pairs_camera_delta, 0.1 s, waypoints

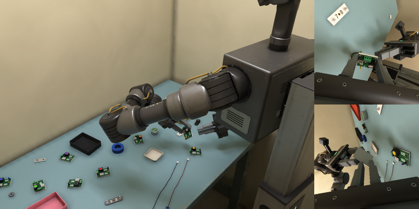R 201 123 1377, -96 28 6, 27 86 43, 13. L 129 113 1377, 72 54 43, 68 -43 -59, 44. Base. Camera 954, 1 -84 -54

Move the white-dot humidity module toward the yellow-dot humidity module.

R: position x=+4 y=+1 z=+10 rotation rx=+12.2 ry=+0.9 rz=-6.1 | L: position x=+0 y=+0 z=+18 rotation rx=-10.8 ry=-8.3 rz=-3.1 grip=-10 | base forward=+0 left=+0 turn_left=+0.1
